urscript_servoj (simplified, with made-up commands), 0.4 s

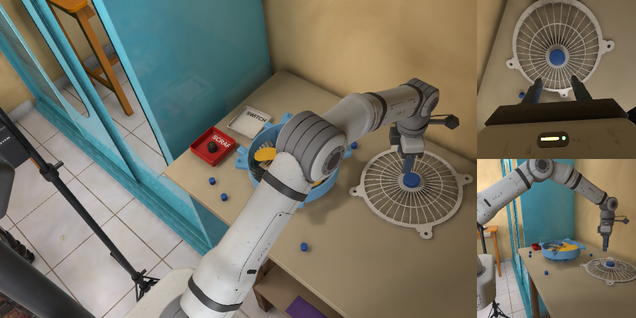R joints 4 50 70 1 60 45, 730 -47 124, 0 1 -100, -76 -65 -1, 58. Torso joints 521. Camera 20 -334 1095, 36 51 -78, 68 -72 -16
servoj([0.0725, 0.8732, 1.2195, 0.0088, 1.0462, 0.7927])
rq_move(120)
set_torso([0.521])

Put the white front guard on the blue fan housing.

servoj([0.1063, 0.9647, 1.1526, -0.0007, 1.0139, 0.6804])
